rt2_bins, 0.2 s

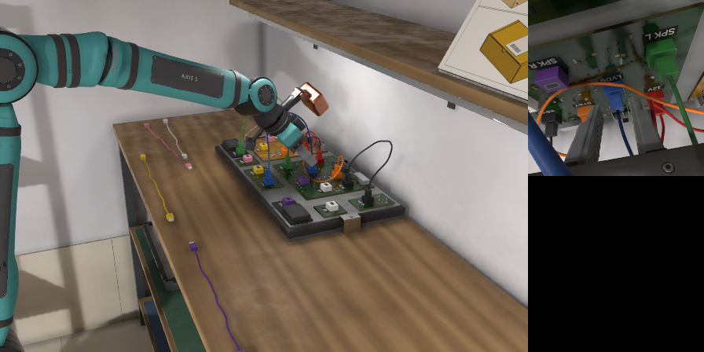R 840 -144 74, 58 -24 -78, 39 92 0, 30. Base. Camera -136 -1011 616, 63 66 -41, 72 -69 -1

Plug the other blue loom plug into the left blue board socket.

0 126 128 131 128 128 128 186 128 128 128
